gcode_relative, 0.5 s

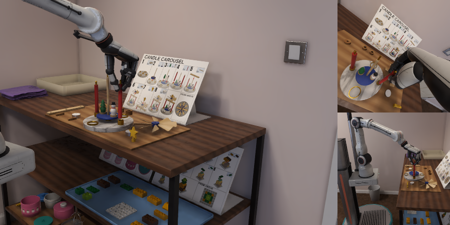R 543 -181 186, 5 0 -100, 98 -20 5, 3, tips 22 53 176, 34 81 178, 9 73 177, -14 61 80, -31 60 72. Base. Camera -521 -1034 456, 83 49 -27, 51 -86 3

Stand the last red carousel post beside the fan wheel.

G91 G1 X0.9 Y-0.2 Z-3.7 A-0.1 B-0.7 C0.0 S0.0
M100 (index) -0.3 -1.2 -0.6
